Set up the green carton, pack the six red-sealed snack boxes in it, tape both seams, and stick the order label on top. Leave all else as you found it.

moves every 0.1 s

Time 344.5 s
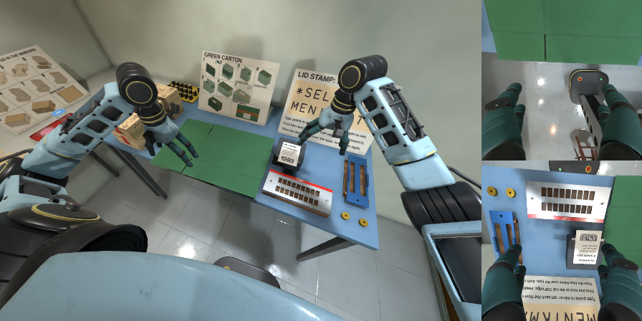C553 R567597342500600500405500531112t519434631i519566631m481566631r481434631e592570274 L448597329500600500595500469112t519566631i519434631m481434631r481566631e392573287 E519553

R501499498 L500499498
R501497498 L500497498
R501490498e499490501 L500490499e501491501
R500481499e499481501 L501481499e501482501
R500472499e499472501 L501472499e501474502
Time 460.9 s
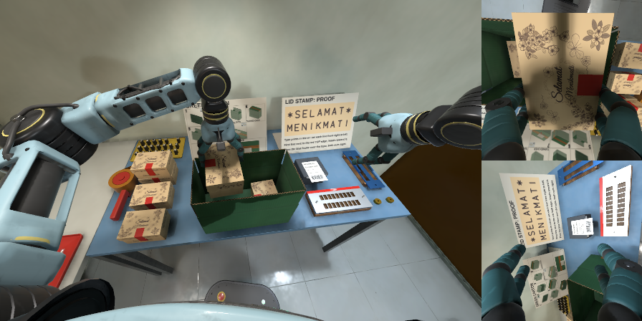C549 R586574334502577564497564423104t518440631i519560631m481560631r481440631e628547238 L486589331500600500402500481094t518555633i519445633m481444633r481555633e416547303 E506549

L490556498
L488563498
L487567497
L488568497
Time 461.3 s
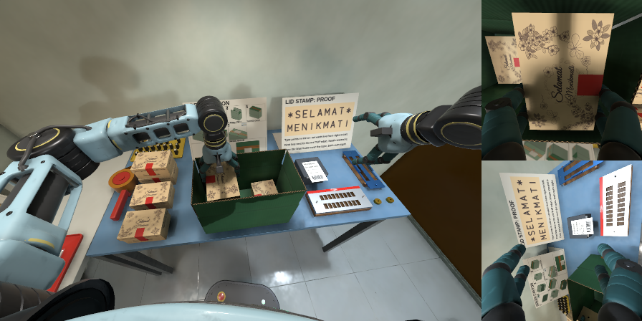C549 R586574334502577564497564423104t518440631i519560631m481560631r481440631e629547238 L483610331500600500402500480094t518555633i519445633m481445633r481555633e413556301 E506549

L489568497
L490568497
L492564498
L494560498
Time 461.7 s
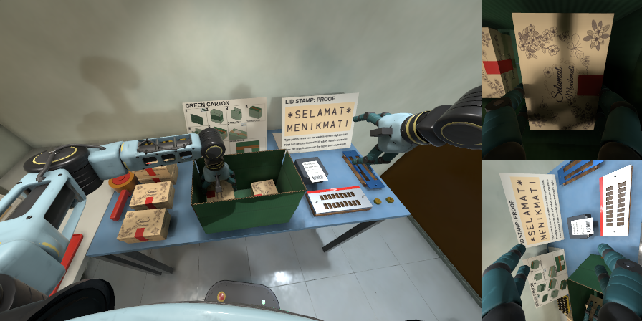C549 R586574334502577564497564423104t518440631i519560631m481560631r481440631e629547238 L481633331500600500402500480094t518555633i519445633m481445633r481555633e411566298 E506549

L497550498
L498542498
L499532499
L499526499t500487502i500522502m500522502r500477502
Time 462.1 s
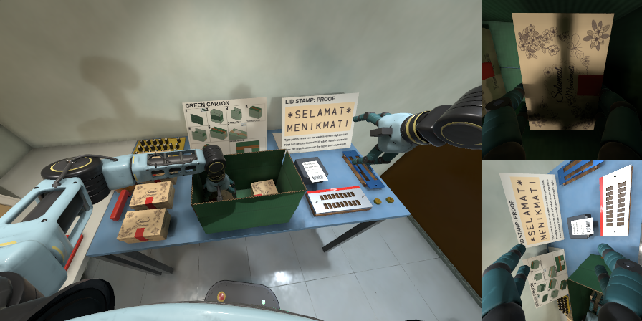C549 R586574334502577564497564423104t518440631i519560631m481560631r481440631e629547238 L480647330500600500402500480094t518555633i519445633m481445633r481555633e413573297 E506549

L499516499t500496501i500507501m500507501r500492501
Lt500501500i500499500m500499500r500501500
Lt500502500i500498500m500498500r500502500
hold
L499501499i500500501m500500501
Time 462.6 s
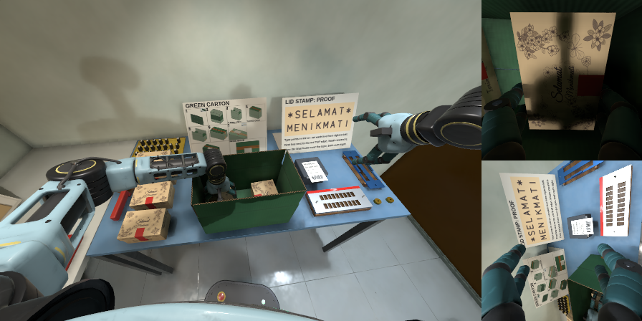C549 R586574334502577564497564424104t518440631i519560631m481560631r481440631e629547238 L480650331500600500402500480101t518558632i519441632m481441632r481559632e414574297 E506549

Li500501501
Lt500499501r500499501
Li500502501m500502501
Li500503501m500503501r500498501
Lt500498501
Li500504501
Lt500497501m500504501r500497501
L499494499
L499482499t500501499i500501500m500501500r500498500e498490503
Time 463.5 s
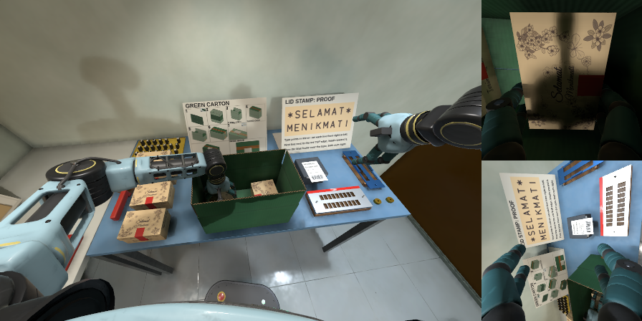C549 R586574334502577564497564423104t518440631i519560631m481560631r481440631e629547238 L480649331500600500402501480102t518559633i519441633m481441633r481559633e414574297 E506549

L504474499t500496501i500510502m500509502r500490502
L511473499t500488502i500522503m500521503r500478503
L520481500t500481502i500531502m500531502r500469501
L529489500i500526501m500526501r500472501
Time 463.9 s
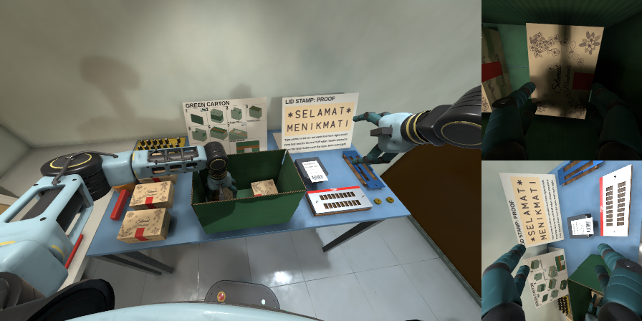C549 R586573334502577564497564424104t518440631i519560631m481560631r481440631e629547238 L483641331501600501402501480074t518548635i519458635m481457636r481542635e415571299 E506549

L534495501t500492499i500512498m500513498r500487498
L536498501t500483495i500524489m500524490r500475489
L535499501t500506497i500509496m500510496r500492497
L535499500t500498497r500495498
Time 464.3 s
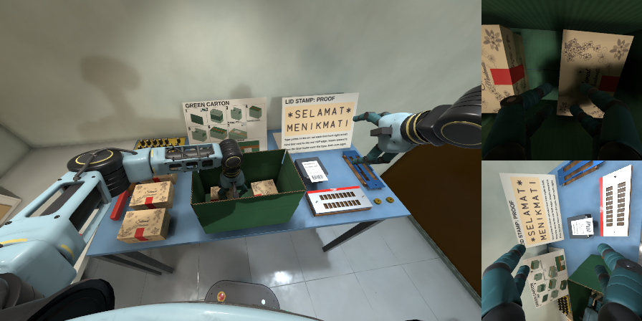C549 R586574334502577564497564423104t518440631i519560631m481560631r481440631e629547238 L494640331500600500402500480035t518533632i519482630m481481631r481517630e424572302 E506549

L530503500t500491499i500500501m500501500r500501501
L522510500t500489500r500500501
L511518500t500488500m500501500
L502523499t500494500i500501500m500501500r500499500
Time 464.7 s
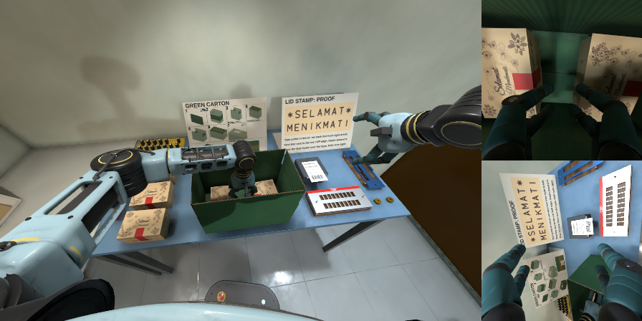C549 R586574334502577564497564423104t518440631i519560631m481560631r481440631e629547238 L503643332500600500402500480029t518527632i519481631m481482631r481518631e433574304 E506549

L492521497t500494498i500509497m500509497r500491497e497506497
L481513496t500495500i500501500m500500501r500499500e486501497
L472506495t500498500i500502500m500502500r500498500
L467502494t500493499i500509497m500509497r500491497
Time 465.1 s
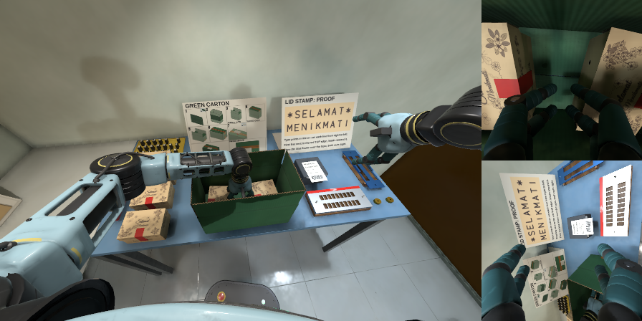C549 R585574334502577564497564424104t518440631i519560631m481560631r481440631e628547238 L499648331500600500402500480019t518520631i519485630m481485631r481514630e429575302 E506549

L471501495t500490496i500514494m500514494r500488495
L481501496t500500501i500496501m500496501r500507502
Lr500510503
Lt500510505r500513504
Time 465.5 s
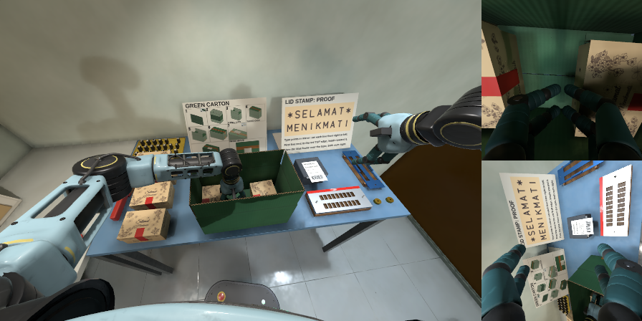C549 R586574334502577564497564424104t518440631i519560631m481560631r481440631e629547238 L492648330501600501402501480008t518513629i519488629m481488630r481510629e423575301 E506549

L505501500t500509504r500511503
L519502502t500508503r500510503
L531502504r500509502
L537500505t500502500r500504501
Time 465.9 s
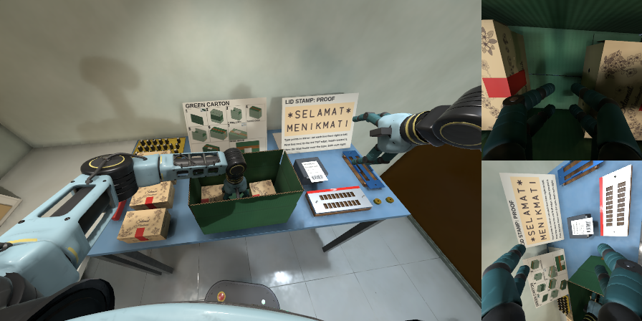C549 R586574334502577564497564423104t518440631i519560631m481560631r481440631e629547238 L497649331500600500402500480023t518522633i519482631m481482631r481521632e429576302 E506549

L536498504t500497498r500498499
L532498503r500496499
L528499502
L526499502
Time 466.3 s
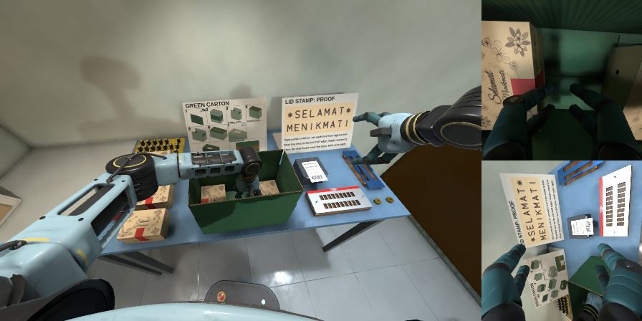C549 R586574334502577564497564423104t518440631i519560631m481560631r481440631e629547238 L508649333500600500402500480020t518519631i519483631m481482631r481519631e439577303 E506549

L520499502t500499500
L513499501
Li500497501
Li500496501
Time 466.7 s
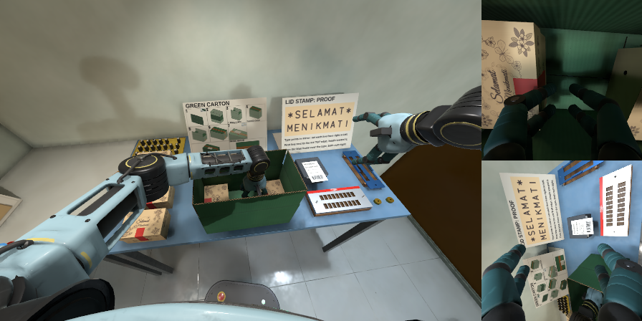C549 R586574334502577564497564424104t518440631i519560631m481560631r481440631e629547238 L514649333500600500402500480017t518518631i519485630m481483631r481518631e445577303 E506549

Lm500498500
Li500495501
L500498499i500494501m500497500
L498485499i500494502
L496468499i500493502m500497501e492484506
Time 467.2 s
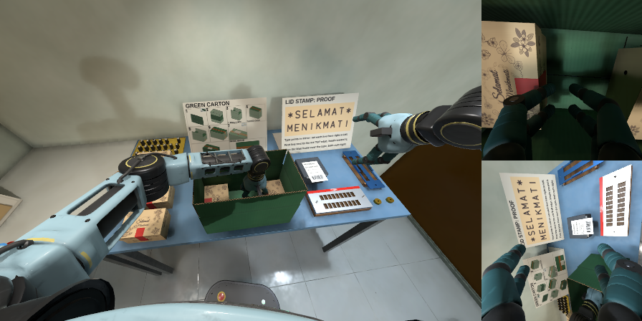C549 R586574334502577564497564423104t518440631i519560631m481560631r481440631e629547238 L514648333501600500402501480019t518518631i519482631m481482631r481518631e445577303 E506549

L493447500i500496501m500499500e487475509
L491432501i500501500m500501500e486468510
L491422501i500503499
L491417502
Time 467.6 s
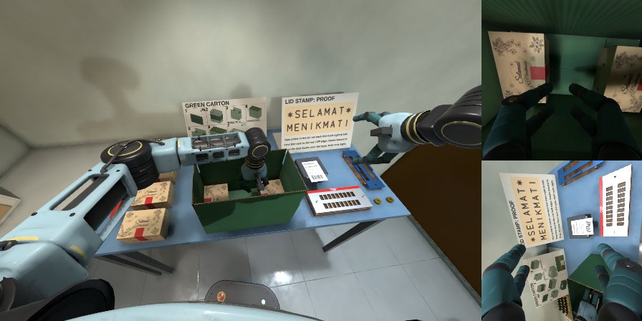C549 R586573334502577564497564423104t518440631i519560631m481560631r481440631e629547238 L512628334501600501402501480022t518518631i519480632m481481631r481518631e440567306 E506549

L488418503499499501500
L484422504499497501500t500505500i500496500m500495500r500505500
L474433506500493501500
L462446509500488500500t500506500i500495500m500494500r500505500e475475499
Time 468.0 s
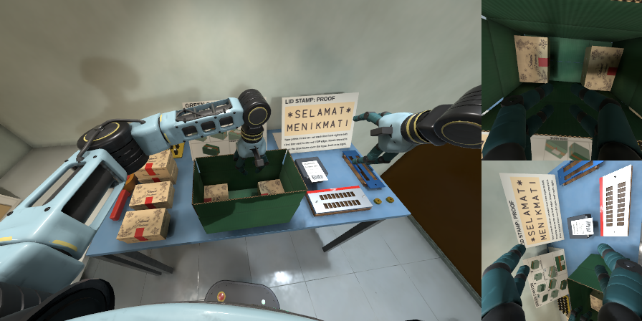C549 R586573334502577564497564424104t518440631i519560631m481560631r481440631e628547238 L507602335501600501403501477026t518521631i519479631m481479631r481521631e436557308 E506549

L447463513500482500500t500512500i500488500m500488500r500512500
L434477517499477500500t500505500i500495500m500495500r500505500
L424489519499473500500t500515500i500485500m500485500r500515500
L418495521499470501500t500504500i500495500m500495500r500505500
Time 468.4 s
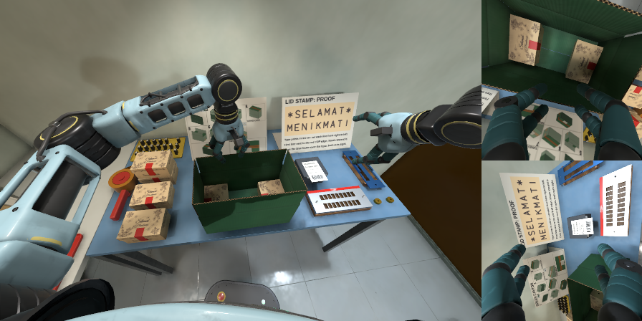C549 R586573334502577564497564424104t518440631i519560631m481560631r481440631e629547238 L489593340501600501410502456043t518530631i519471631m481470631r481529631e421553305 E506549

L416499521499469501500t500515500i500484500m500485500r500516500
L415500521499468501500t500504500i500495500m500495500r500505500e452500475
L415501521500469501500t500515500i500484500m500485500r500515500e456497474
L415502521500469501500t500505500i500494500m500494500r500506500
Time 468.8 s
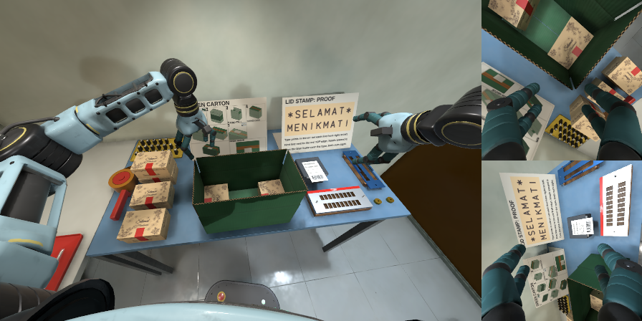C549 R586573334502577564497564424104t518440631i519560631m481560631r481440631e629547238 L462593347501600500431501427066t518542632i519459632m481459631r481541632e405553297 E506549

L416506521500469501500t500515500i500484500m500484500r500516500
L417511520500469500500t500519499i500480499m500481500r500519499
L418516520500469500500i500481499m500482500r500519499
L419520520500470501500t500511499m500487499
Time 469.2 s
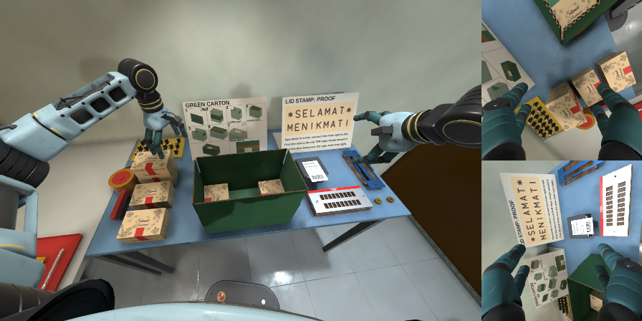C549 R586573334502577564497564424104t518440631i519560631m481560631r481440631e629547238 L435595354502600500461501408107t518562631i519439632m481440632r481560632e396553289 E506549

L420524520500470501500
L420526520500471501500e494502493
L420528520501471501500
L425526519501472501500
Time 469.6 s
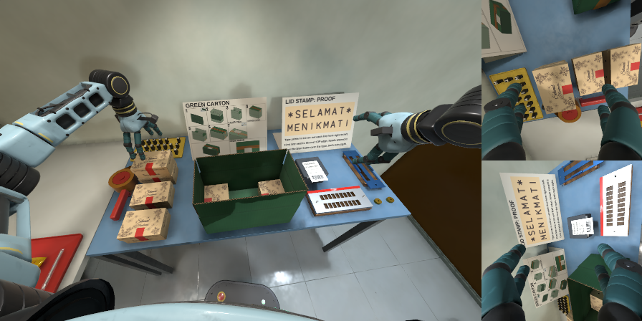C549 R586573334502576564497564424104t518440631i519560631m481560631r481440631e629547238 L409604361502600499493500400112t518566631i519434631m481434631r481566631e393555286 E506549

L446519512501480501500
L470510506
L489503501501496502500
hold
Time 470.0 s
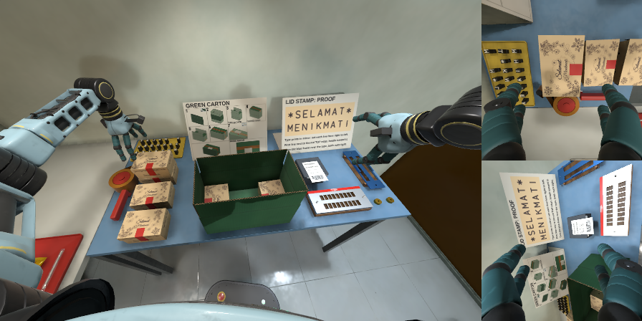C549 R586574334502577564497564423104t518440631i519560631m481560631r481440631e629547238 L395609364501600500511500401112t518566631i519434631m481434631r481566631e395556287 E506549

hold
hold
L501517499
L501533499
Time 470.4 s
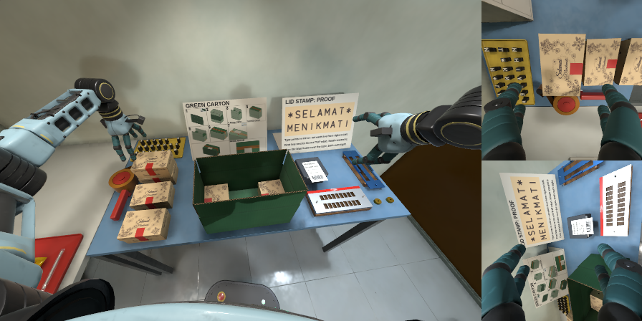C549 R586574334502577564497564424104t518440631i519560631m481560631r481440631e629547238 L395610364500600500511500401112t518566631i519434631m481434631r481566631e394557287 E506549

L501545499
L500545499
L500540498
L500534498
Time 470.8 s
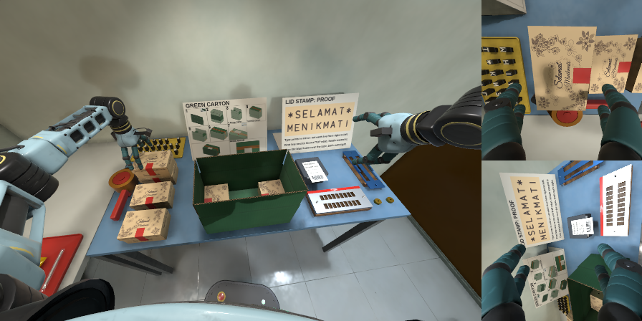C549 R586574334502577564497564423104t518440631i519560631m481560631r481440631e629547238 L395625364500600500511500401112t518566631i519434631m481434631r481566631e396562288 E506549

L500528498
L501523499
L500516499
hold
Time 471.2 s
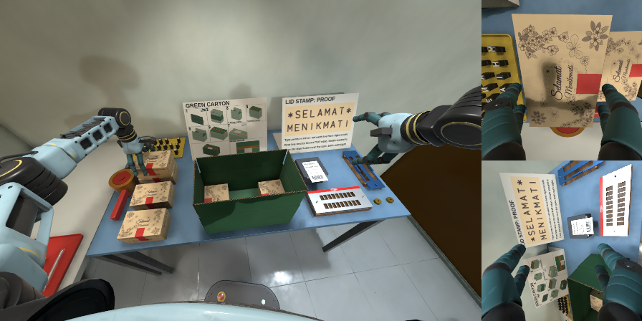C549 R586574334502577564497564423104t518440631i519560631m481560631r481440631e629547238 L395633364500600500511500401112t518566631i519434631m481434631r481566631e397565288 E506549

hold
Lt500494500i500506500m500505500r500494500
hold
Lm500505500
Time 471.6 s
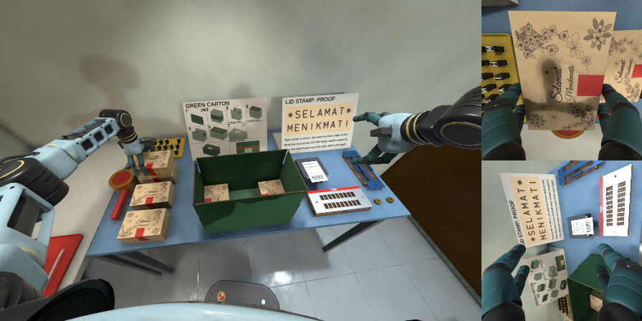C549 R586574334502577564497564423104t518440631i519560631m481560631r481440631e629547238 L395634364500600500511500401108t518562631i519438631m481437631r481562631e397566288 E506549

Lt500498500i500502500r500498500
Lt500495501i500508502m500508502r500492502
Lt500489503i500517504m500517504r500483504
Lt500488503i500520504m500520504r500480504
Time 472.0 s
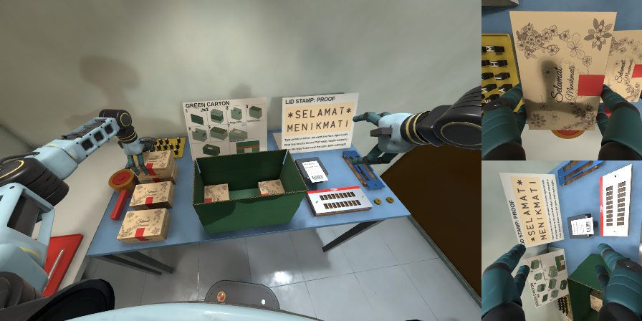C549 R586574334502577564497564423104t518440631i519560631m481560631r481440631e629547238 L395634364500600500511500401097t518557632i519443632m481443632r481557632e397566288 E506549

L500500498t500482502i500529502m500529502r500471502
Lt500480502i500532502m500532502r500468501
hold
L500501499
Li500531501
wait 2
L501487498500501500500
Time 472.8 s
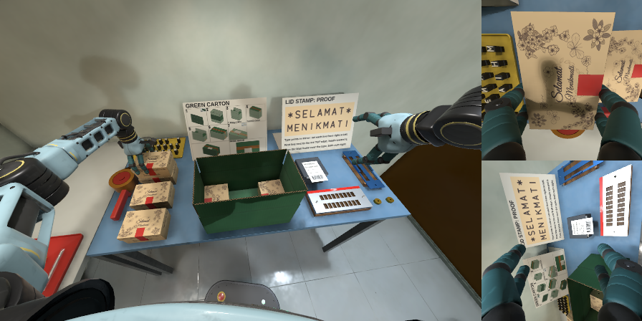C549 R586574334502577564497564424104t518440631i519560631m481560631r481440631e629547238 L395634365500600500511500401093t518554632i519445633m481445633r481555633e397566289 E506549

L502471498
L507449496500503500500e490479495
L513434493500505499500
L524426489500510499500
